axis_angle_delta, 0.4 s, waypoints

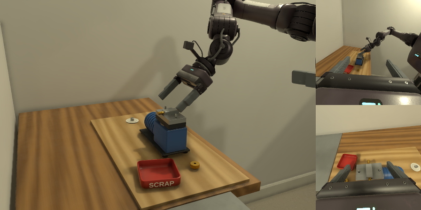R 569 -243 166, 76 -3 -65, -4 -100 0, 110. L 512 173 334, -3 -99 -10, -100 2 7, 110. Base. Camera 963 470 434, -42 -85 -33, -90 44 1

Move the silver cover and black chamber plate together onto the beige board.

right position: 0.1 0.0 -4.6; rotation: -0.03 0.41 0.91 0.1
left position: 0.0 0.0 0.0
base: 0.0 0.0 0.0
